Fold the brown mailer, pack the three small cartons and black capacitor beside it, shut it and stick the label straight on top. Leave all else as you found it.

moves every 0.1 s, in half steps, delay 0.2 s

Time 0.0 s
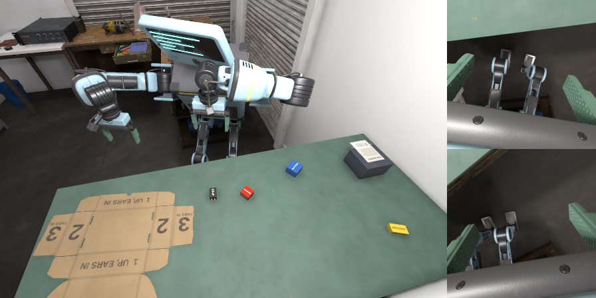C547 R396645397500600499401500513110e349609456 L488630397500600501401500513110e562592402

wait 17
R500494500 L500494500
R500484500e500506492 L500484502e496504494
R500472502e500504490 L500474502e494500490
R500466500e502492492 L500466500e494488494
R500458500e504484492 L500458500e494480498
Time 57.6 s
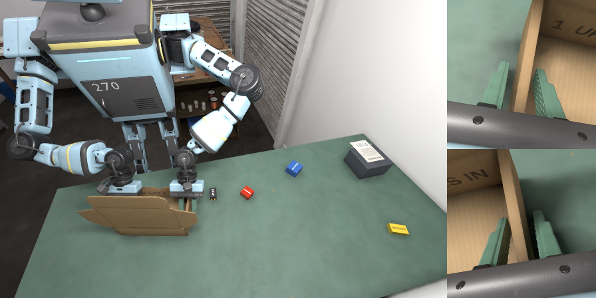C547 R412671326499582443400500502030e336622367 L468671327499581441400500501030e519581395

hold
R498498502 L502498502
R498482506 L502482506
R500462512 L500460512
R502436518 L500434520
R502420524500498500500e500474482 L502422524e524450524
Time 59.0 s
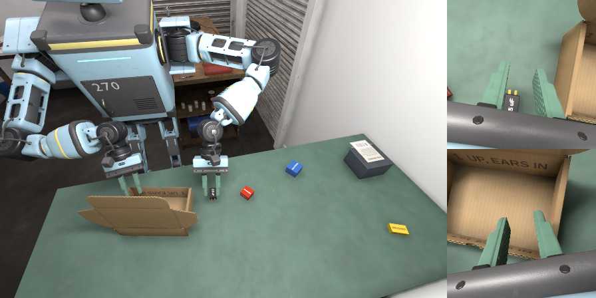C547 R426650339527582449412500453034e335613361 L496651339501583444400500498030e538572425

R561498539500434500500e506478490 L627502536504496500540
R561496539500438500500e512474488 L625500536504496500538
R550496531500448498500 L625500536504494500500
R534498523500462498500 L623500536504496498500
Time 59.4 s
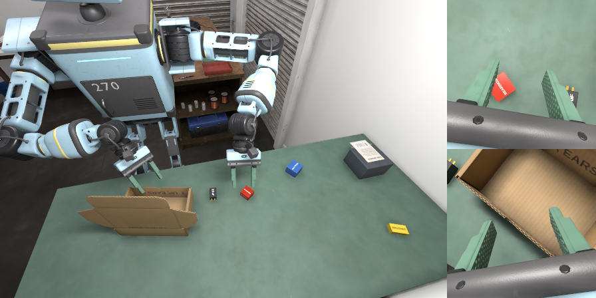C547 R440649348548581467444500417066e337609359 L524651347503584447400499494068e542573444

R518498512 L623500536504496498500
R506500504500494500500 L625502538506496500500
L625500538506496500500
L625500536504496500500
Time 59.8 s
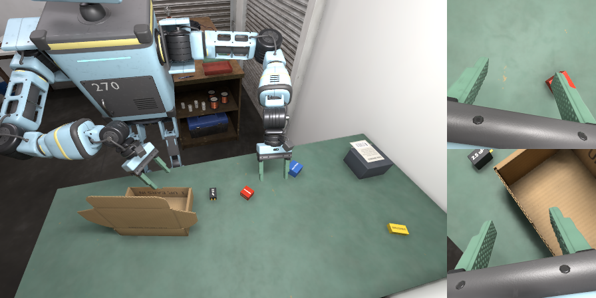C547 R445649351554581476459500409066e338607358 L551651355504586450400499490078e542575453

L623500536504494498500
L619500534504494498500
L598500528504496500500
L570500519
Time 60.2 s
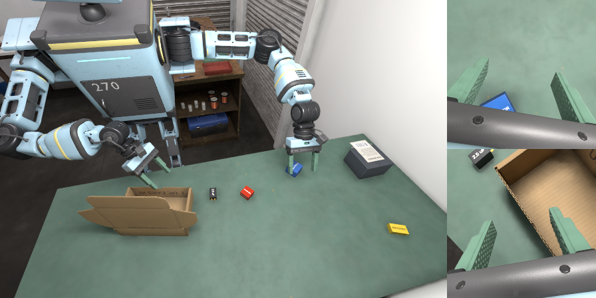C547 R445649351554581476460500409066e338607358 L578651362506588452401500486078e542575453

L536500511
L510500502
hold
L500500500
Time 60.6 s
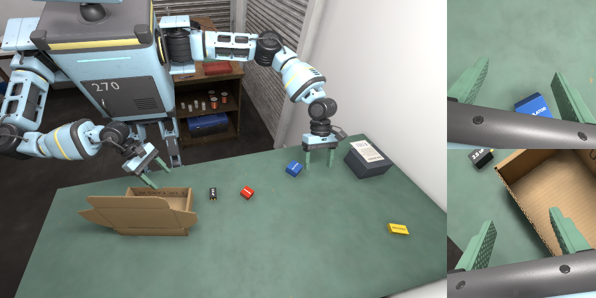C547 R445649351554581476459500409066e338607358 L587651365506588453401499486078e542575450

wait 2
R500500502
R500498504
hold
R500500500
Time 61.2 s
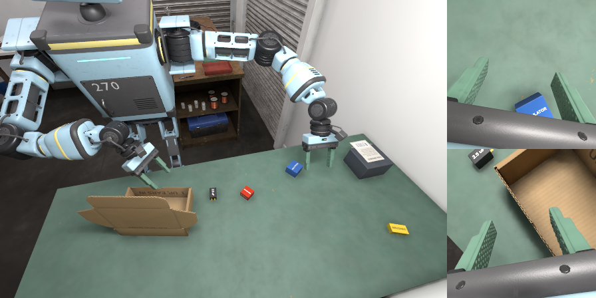C547 R444649351553581476459500409066e338607358 L587651365506588453401500486078e542575450

hold
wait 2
B500503499
B499506497
B498510495
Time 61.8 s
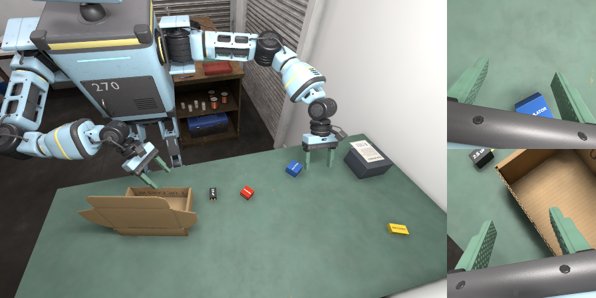C547 R444649351554581476459500409066e339607358 L587651365507588453401500486078e543575449

B497513494
B496516493
B495519491
B495523490
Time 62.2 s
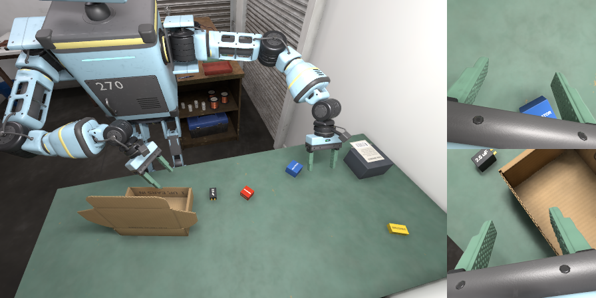C547 R448649352553581475458500409066e342607361 L591651363506588453401500488078e548575449

B495526489
B495528487
B494530486
B493531485
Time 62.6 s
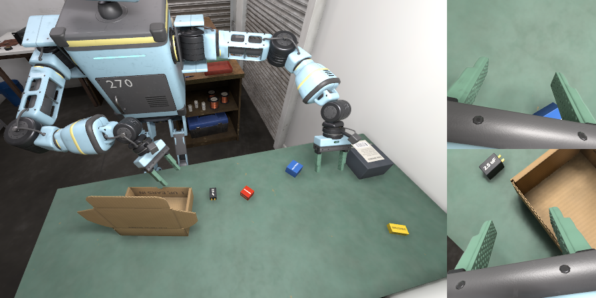C547 R455649354552581473455500411066e349607367 L599651361504588453400500491078e558575447

B493533485
B493535484
B492537483
B492538483
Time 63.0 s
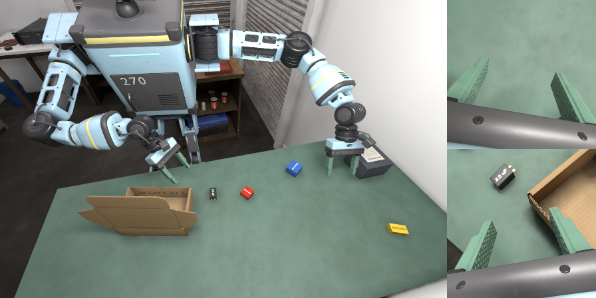C547 R464648357551581471451500413066e359607374 L608651356502588453400500496078e571575445

B492539483
B492539482
B492539482
B492539482
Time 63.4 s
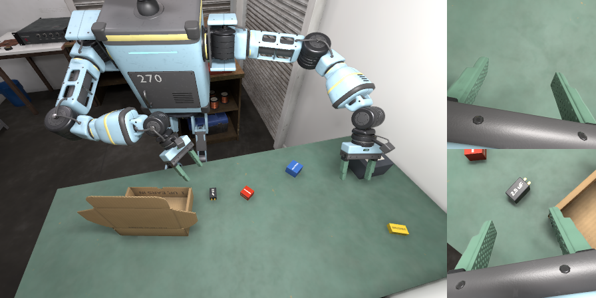C547 R477649359549581468445500416066e371607382 L620651350499588453400500502078e587575441

B493538483
B493538483
B492537483
B492536483
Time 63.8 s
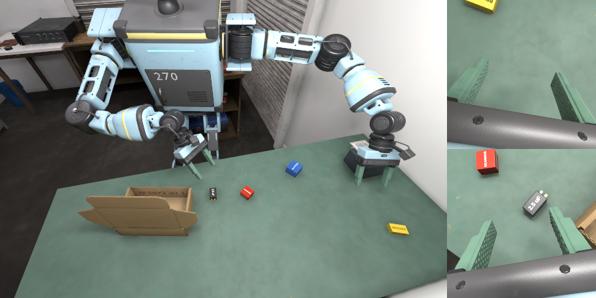C547 R486649360548581466442500419066e384607389 L629651344497588453400500506078e602575436

B493535484
B493532485
B494530486
B494528487
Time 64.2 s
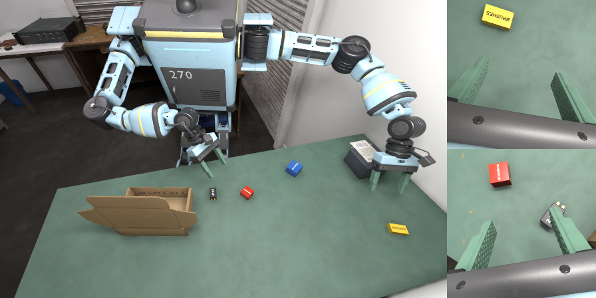C547 R497649361546581464438500422066e395607395 L638651338494588453401500511078e616575432

B495526489
B495523490
B496520491
B496517492
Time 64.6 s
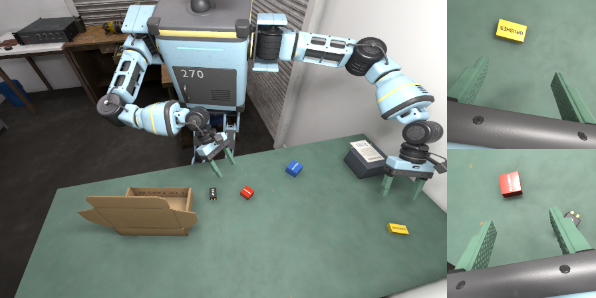C547 R504649361544581462435500424066e404607399 L645651334493588453401500515078e626575428

B497514494
B498510495
B499507497
B499504498
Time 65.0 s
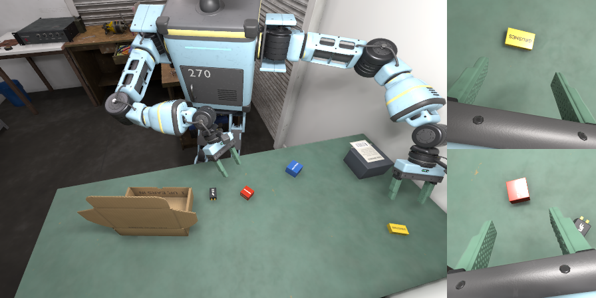C547 R509649361543581461433500425066e409607401 L649651331492588453401500517078e631575425

hold
hold
hold
hold
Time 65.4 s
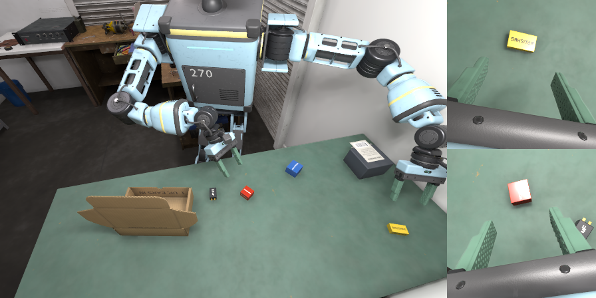C547 R509649361543581461433500426066e410607401 L649651330492588453401500517078e632575425

hold
R520534484500500500495 L496534478500500500496
R540568469 L493566456500498500500
R549584461 L493584444
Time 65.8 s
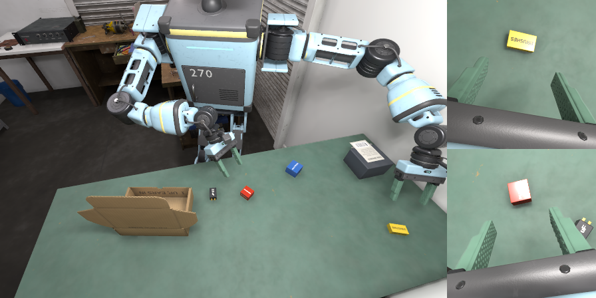C547 R510651360544581461433500426061e412608401 L649653329492588453401500517074e631576422

R547576461 L495576448500498498500
R536564471 L495564462
R524546480 L496546476
R512524488 L498524488
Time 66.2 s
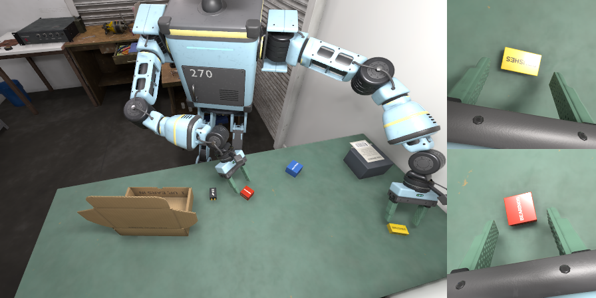C547 R520667352544581461433500426061e425615403 L647670318493588454401500516074e621586405

hold
hold
R502500502498502500482 L500500502500500500482
hold
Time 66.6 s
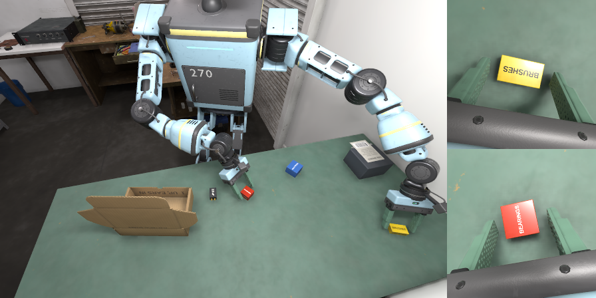C547 R521670351544581461433500426061e428616403 L647673317493588453401500516074e618589403

R500500500500500500500
hold
hold
hold
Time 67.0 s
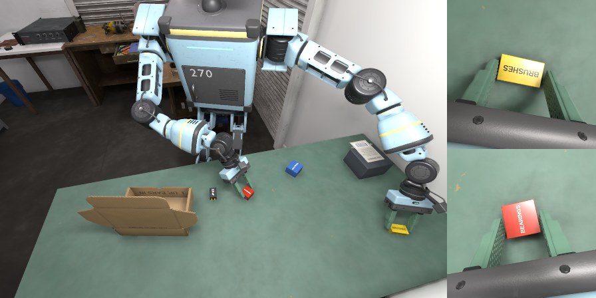C547 R521671351543581460433499426043e428616403 L647673317493588453401500516056e618589403

R500500500500500500497 L502500500500500500497
R500500500500500500496 L502500500500500500496
R500500500500500500497 L500500500500500500497
hold
L500500500500500500497
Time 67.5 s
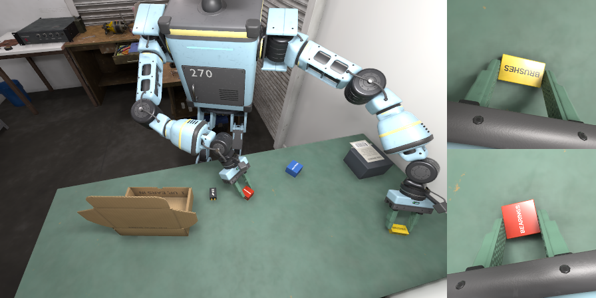C547 R521670351543581460433499426039e428616403 L647673317493588453401500516050e618589403

hold
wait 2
R500472500e494482490
R498440500e488468482 L500496500
R484410494500504500500e474458478 L500474500
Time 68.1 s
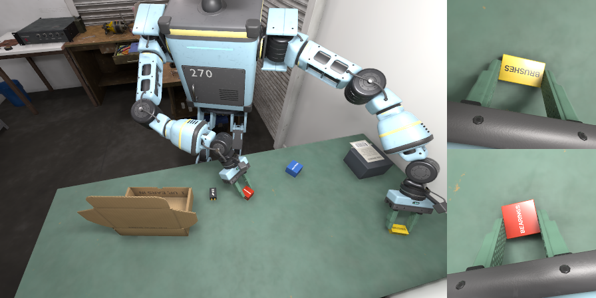C547 R521670351543581460433500426039e427615402 L647673317493588453401500516050e618589403

R462400485502510500500e460456479 L498446500
R424420475500520500500e440464491 L486412500
R393456464500530500500e424480505 L468396502
R377480458500534500500e420492513 L432416503500498500500
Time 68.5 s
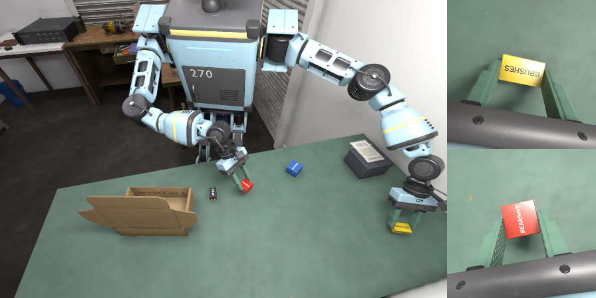C547 R516651349541581458429500430039e418606399 L647665317493588453401500516050e623581407

R377494458500534500500e424498519 L400450502
R377496456500534500500e428496521 L382476500500498502500
R375496456500534500500e432494523 L374490500500498502500
R377496458500532500500e438494525 L374500502e496498492
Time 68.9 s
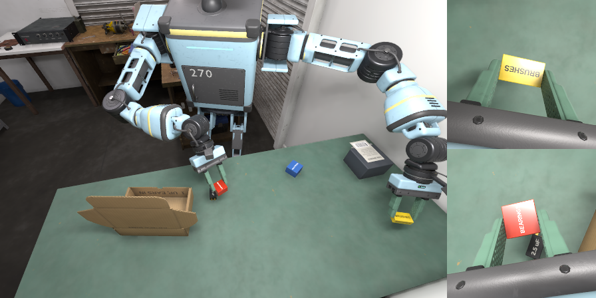C547 R489647340529581449413500450039e402605403 L630649317494588453401501515050e628572415

R375496458500534500500e444492525 L372498502500496500500
R375496458500534500500e450490523 L374500502
R375500458500534502500e456490523 L374500502500498502500
R377506458500534502500e464494521 L374500502500498502500
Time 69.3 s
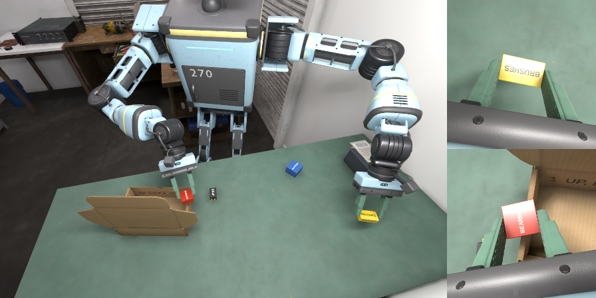C547 R462646331516581443404500473039e389603408 L602648318495588453401501513050e626571411

R385522460500532500500e472500520 L374500502502498502500
R412560471500524500500 L374500502502498502500
R444592481500516500500 L374498502500496502500
R476594494 L376500504
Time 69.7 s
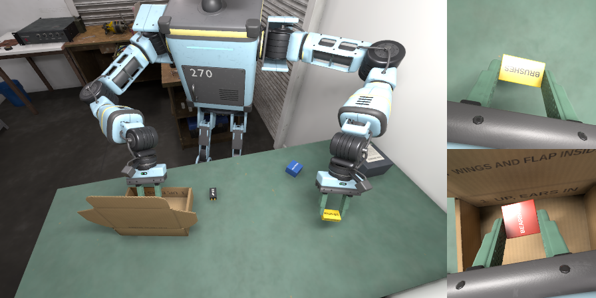C547 R434652322501581441400500499039e383604412 L571648319495588453401500511050e618569400

R496572500 L376498502500498500500e435496437
R502546502 L374498502500498500500e423494435
R502528502498500500513 L374500504500498500500e417498439
R502510500 L372498502500498500500e411502443
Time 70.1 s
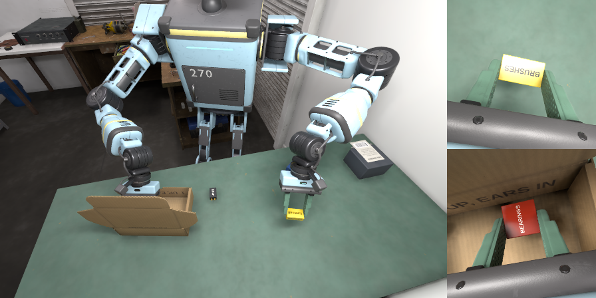C547 R431667321499581442400500502039e386611414 L548648319496588453400500509050e604569386

R502502502 L374500502500498500500e407506449
R500476500 L374498502500498502500e401506454
R498448500 L376498502500496502500e397506462
R490422506504500500500 L374500504e390508468
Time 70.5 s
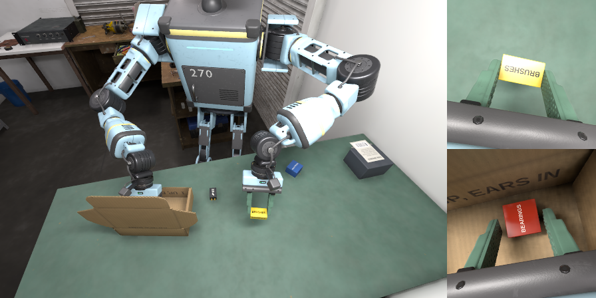C547 R431669321499581441400500502052e386611415 L520648320497588453400500507050e583569375

R476408518508500500500 L376498504500498500500e386512474
R447422535514500500500 L374498504e386514484
R421448553522500500500 L374498502500498500500e382516492
R409470561526500500500 L376496502e382516502
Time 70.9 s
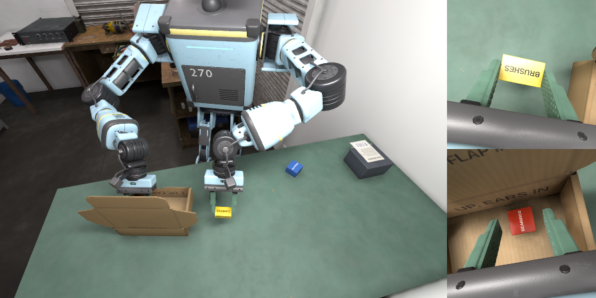C547 R427652324499583444400500502052e378602416 L493648321498588453400500505050e559572370

R405486567528500498500 L374502504500498500500e378522512
R403488567526500498500 L376508502498498502500e374528524
R405490565526500500500 L386530504e375542536
R423492553522500500500 L416562501498498500500e395558544
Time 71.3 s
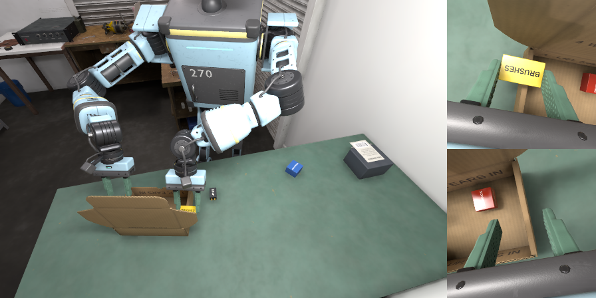C547 R408646337499592460400500502052e365595426 L465648321499589454400500503050e532577373

R447496537516500498500 L452594499e419574545
R472498520510500500500 L480594498e451568537
L496572498e474550528
L504546498
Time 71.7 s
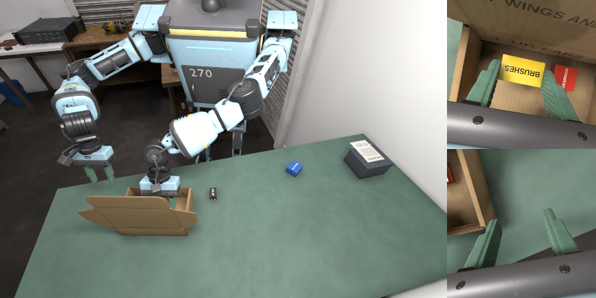C547 R393644348500596473400500502052e360592432 L449663322499589454400500502050e513590382

L504528498500500500513
L500512498
L500504500
hold
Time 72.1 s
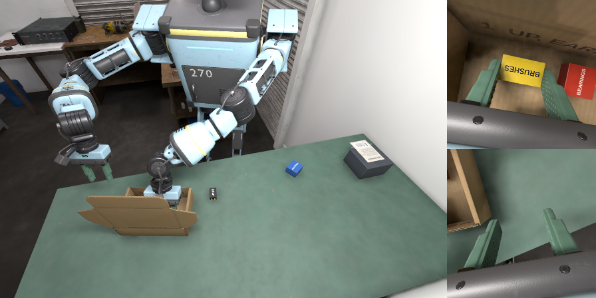C547 R393644348499597474400500502052e360592432 L449672322499588453400500502059e511595386

L502494498
L502472498
R504500500 L504444500
R522500502 L518424504500504500500
